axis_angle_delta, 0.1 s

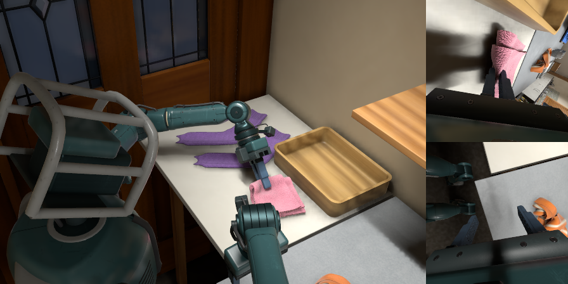R 344 -75 956, 12 25 -96, 96 21 17, 80. L 496 256 857, 16 -68 -71, 17 -69 70, 9. Base. Camera 107 -611 1731, 21 76 -61, 96 -27 0

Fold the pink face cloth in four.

right position: 0.0 0.0 0.0
left position: -0.1 0.5 -0.9; rotation: 0.97 0.25 0.00 3.2; gripper: 0.5
base: 0.0 0.0 0.0
